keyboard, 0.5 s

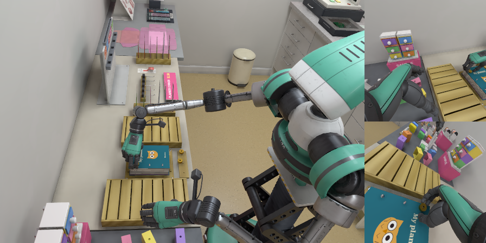R -115 963 823, 0 100 0, -18 0 -98, 28, tips 15 25 124, 24 68 125, 6 68 125, -10 40 66, -21 39 59. L 6 830 525, -10 83 55, 99 1 16, 96, tips 15 12 123, 21 -106 124, 4 -106 125, -13 -107 122, -28 -104 102. Base. Camera 1001, 6 65 75, 100 -9 0

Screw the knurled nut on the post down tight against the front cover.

R> s1 e10 x11 thumb 0 7 0 index 0 -1 0 middle 0 -9 0
